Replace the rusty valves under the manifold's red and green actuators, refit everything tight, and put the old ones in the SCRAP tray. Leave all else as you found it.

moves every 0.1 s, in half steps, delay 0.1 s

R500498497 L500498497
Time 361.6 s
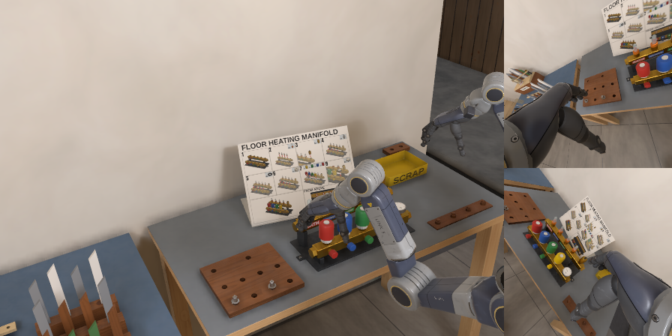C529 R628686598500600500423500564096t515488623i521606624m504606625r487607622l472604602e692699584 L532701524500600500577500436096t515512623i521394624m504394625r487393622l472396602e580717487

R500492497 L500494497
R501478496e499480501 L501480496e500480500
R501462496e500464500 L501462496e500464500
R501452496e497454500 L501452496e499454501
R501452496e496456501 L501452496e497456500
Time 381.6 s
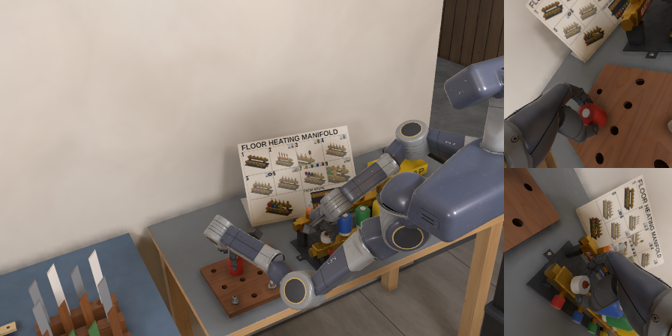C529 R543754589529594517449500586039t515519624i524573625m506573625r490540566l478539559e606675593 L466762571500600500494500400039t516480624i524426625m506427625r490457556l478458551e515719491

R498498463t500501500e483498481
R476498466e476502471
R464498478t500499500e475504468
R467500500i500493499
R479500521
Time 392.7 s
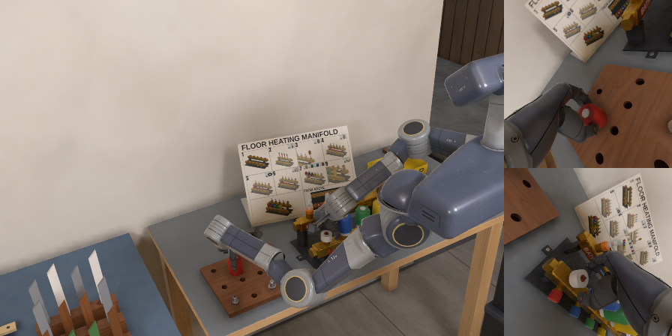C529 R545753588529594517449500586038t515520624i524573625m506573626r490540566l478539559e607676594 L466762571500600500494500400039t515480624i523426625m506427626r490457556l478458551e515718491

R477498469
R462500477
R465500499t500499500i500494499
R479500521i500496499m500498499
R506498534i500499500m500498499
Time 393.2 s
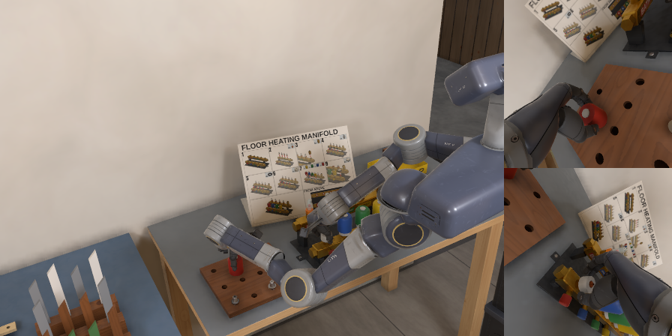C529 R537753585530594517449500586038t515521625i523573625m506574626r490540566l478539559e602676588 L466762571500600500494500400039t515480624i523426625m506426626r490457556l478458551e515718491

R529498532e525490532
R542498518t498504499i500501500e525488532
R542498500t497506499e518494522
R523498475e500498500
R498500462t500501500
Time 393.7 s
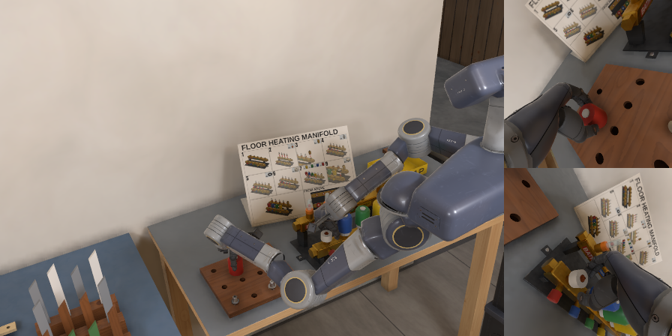C529 R545752588529594517449500586038t515520624i524573625m506573625r490540566l478539559e607675594 L466762571500600500494500400039t515480624i523426625m506427626r490457556l478458551e515719491

R475500468t501500500
R461500479
R468500502i500494500
R483500523i500497500
R508498535i500499500m500499500
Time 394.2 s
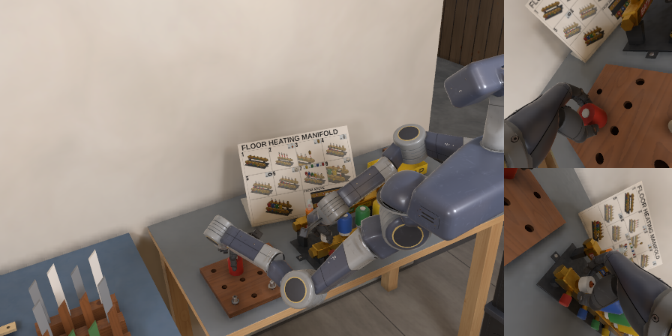C529 R538753585530594517449500586038t515521624i523573625m506574625r490540566l478539559e602676588 L466762571501600500494500400039t515480624i523426625m506426626r490457556l478458551e515719491

R529498532e522490528
R539498516t499504500i500501500
R537498496t500505500 Lt502462486i498521494
R521500475
R499500464t500501500
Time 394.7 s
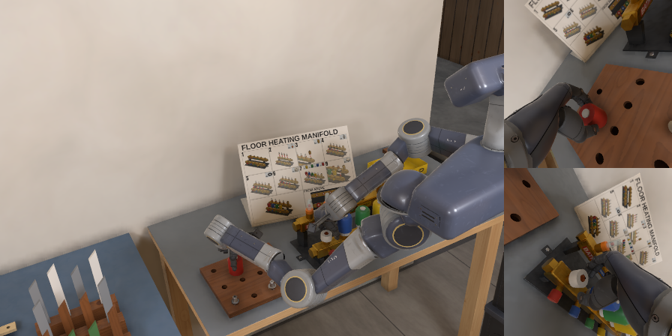C529 R544753587529594517448500586037t515521624i524573625m506573625r490540566l478539559e606675593 L466762571500600500494500400039t514480624i524426625m506426626r490457556l478458551e515718491

R477498469t500499500
R463500480t500499500i500496500
R468500502i500493500
R481500522i500496500e493498492
R506498534i500499500 Lt505462486
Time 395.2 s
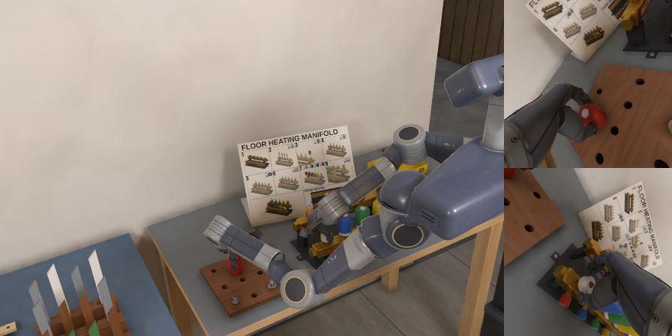C529 R537753585530594517449500586038t515520624i524573626m506574625r490540566l478539559e602677588 L466762571500600500494500400039t514479624i524426625m506426626r490457556l478458551e515719491

R526498530i500501500
R522498506t499504500
R505498480t500506500
R498498477t500505499
R501500489t500501500
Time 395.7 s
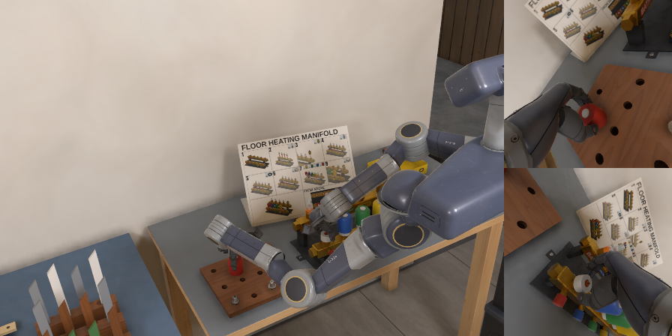C529 R540753586529594517448500586038t515520625i524573626m506573625r490540566l478539559e604676591 L467762571500600500494500400039t514480624i524426625m506426626r490457556l478458551e515719491

hold
hold
hold
R503498499
Rt500506500i500494500m500495500 L503500499t502479495i499511498m500509498
Lt500501500i500501500m500501500
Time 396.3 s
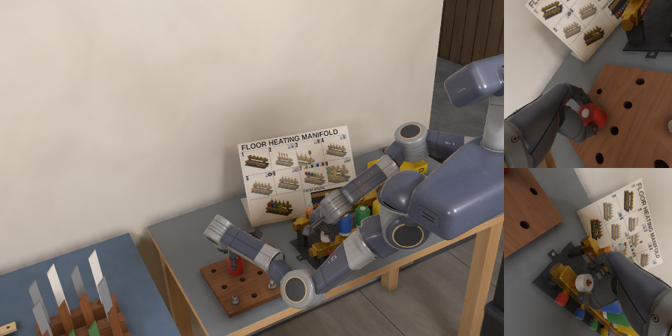C529 R540753586529594517449500586038t515521625i524573626m506573625r490540566l478539559e603676590 L466762571500600500494500400039t514480624i524426625m506426626r490457556l478458551e515719491

Rt500506500i500494500m500495500 Lt500501500i500499500m500499500
Rt500501499i500499499m500495500 Lt500502500i500497500m500497500
Rt501503499i500497499m500499500 Lt500502500i499496500m500496500
Rt501512497i499493498m500497498r500500499l501500499 Lt500508500i499492500m500493500r500501502l500501501
Rt502520495i499490498m500494497r500500497l501500498 Lt500506500i500495500m500496500r500502506l500500503
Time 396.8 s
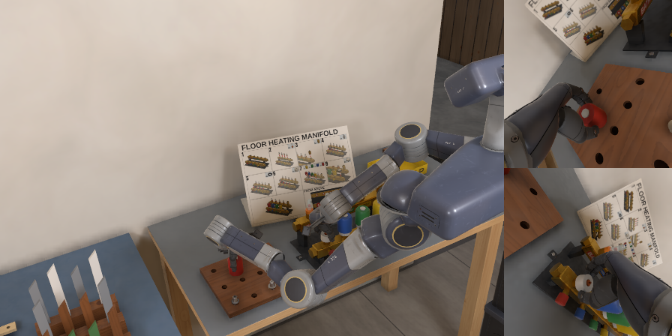C529 R540753586529594517449500586030t515524625i524569625m506568626r490540566l478539559e603676590 L466763571500600500494500400047t514484624i524422626m506422626r490457556l478458551e515719491

Rt502522494i498488497m500491497l501500497 Lt501503500i500499500m500499499r500501505l500501503
Rr500500497 Lt501499500l501502506
Rr500500497l501501497 Lr500500502
Lt500499500r500500502l500500503
R503498499r500500497l500500498 Lr500500502l500500502
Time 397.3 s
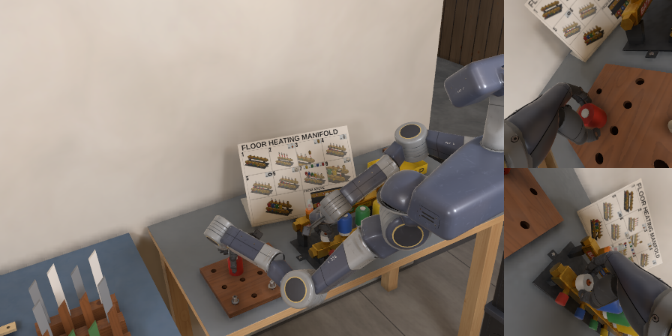C529 R540753586529594517449500586027t514526624i524568625m507567625r490540562l479539556e603676590 L466763571500600500494500400053t515487624i524419626m506420625r490459562l479461557e515719491

Rl500500498 Lr500500502
R503496499r500501497l500500498 Lr500500502
R503494499 Lr500500502
R503490499
R503482499r500501498l500501499 L503486499r500501501
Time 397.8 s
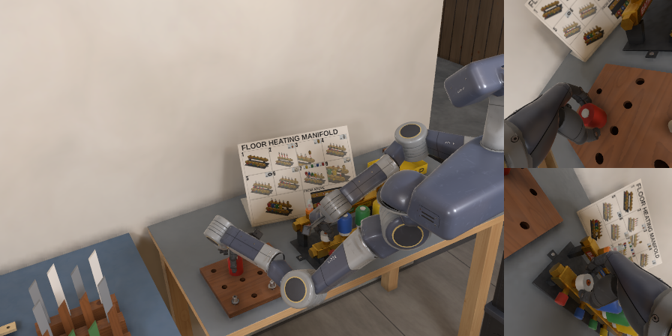C529 R540752586529594517449500586027t514526624i524568625m507567625r490541558l479540552e604676590 L466763571500600500494500400053t515487624i524419626m506420625r490459565l478461559e515719491

R503470499 L503464499
R504450500e502468505 L511440501
R508430502r499501499l500501499 L523426502
R516416508 L546426506
R531414519 L569434513
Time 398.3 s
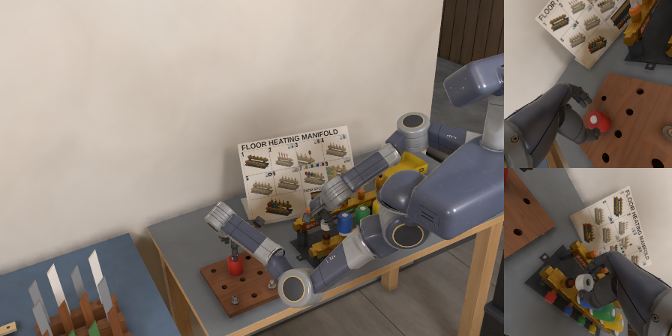C529 R540739586529594517448500586027t515526624i524568625m507567625r490542556l478541551e605669592 L469750572500600500494500400053t515487624i524419626m506420625r490460566l478461559e514717490

R548426534e544452539 L587450517
R566450547t503524493i498487497m499490496r500501500e561460549 L597464520
R578472555e571472552 L600474519500498500500
R582488559e580484551 L601480520
R584500560t502523493i499486496e584490547 L601486520
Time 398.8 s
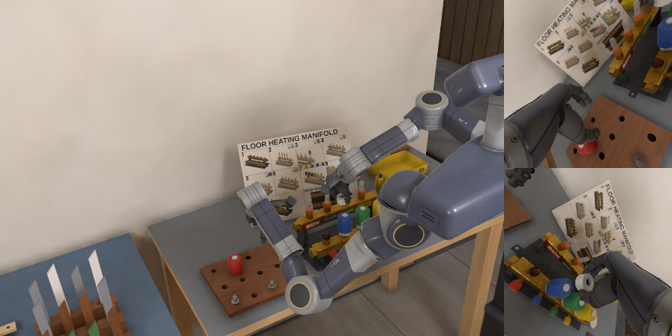C529 R558725599529594517449500586026t515527624i523569626m506567625r490543556l478541551e624658606 L496738577500600500495500400053t515487624i524419626m506420625r490460566l478461559e519723489

R584502560e584486538 L601492520
R584504560e588488533 L601494520e516514512
R585506558e593492529 L603496521e515512516
R585508558e596492522 L603500521
R584510560e595494514 L601504520
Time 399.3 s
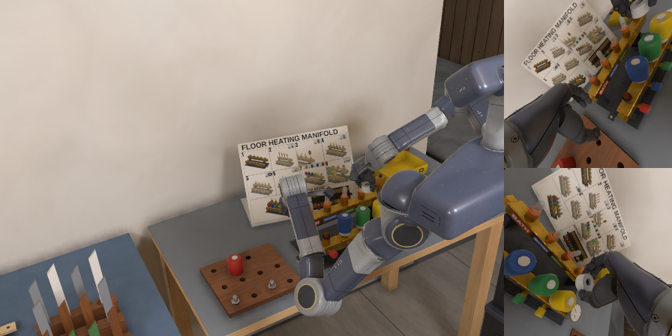C529 R579726614529594517449500586026t514527624i525568626m506567625r490543556l478541551e644655614 L521737582500600500495500400053t515487624i524419626m506420625r490460566l478461559e524727491

R584514560e596496508 L590510516
R584516560e593496500 L572516512
R583520558e591500495 L549524508
R582524557e585506490 L525532503
R578530555e582504486 L507528499
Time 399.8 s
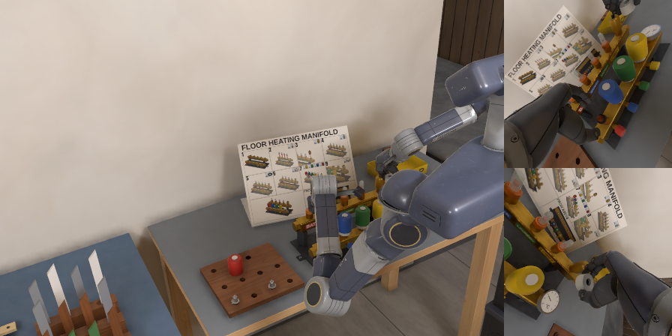C529 R602731631529594517449500586026t514527624i525568626m506567625r490543556l478541551e670653615 L540742586500600500495500400053t515487624i524419626m506420625r490460566l478461559e529731495

R575534556502500501500e577510483
R574540553e566516483
R573550551e557522483
R566560547e549532486
R558570541e538542489
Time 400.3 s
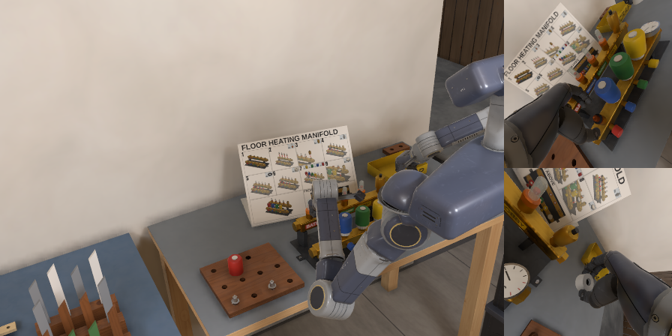C529 R622743645529594518449500586026t514527624i525568626m506567625r490543556l478541551e690657611 L540745586500600500495500400053t515487624i524419626m506420625r490460566l478461559e532732493

R547578531e525550494
R535584524e512558499
R522578515e500556500 Le500500500
R509562504
R503538499
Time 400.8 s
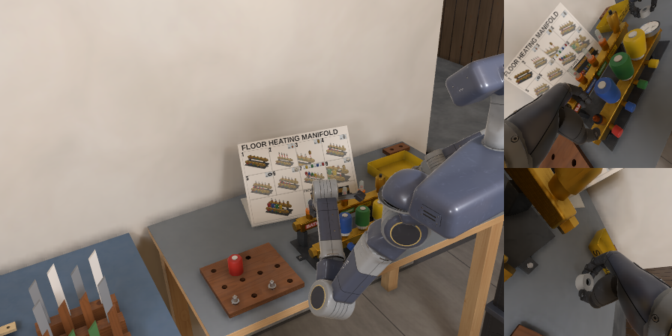C529 R632766653529594518449500586026t514527624i525568626m506567625r490543556l478541551e695673609 L540745586500600500495500400053t515487624i524419626m506420625r490460566l478461559e532732493

R501516498
hold
hold
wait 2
R497496496 L498500499
L497502496
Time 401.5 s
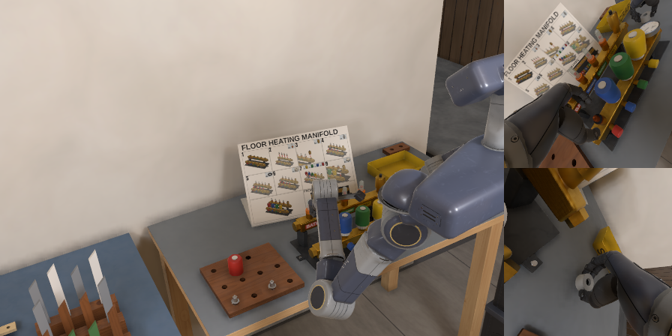C529 R632768653529594518449500586026t514527624i525568626m506567625r490543556l478541551e695675609 L540745586500600500495500400053t515487624i524419626m506420625r490460566l478461559e532732493

hold
L499500497
hold
hold
R498512499 L500516496t500492500i500507500m500507500
R499524497 L499534493t500488500i500512500m500512500
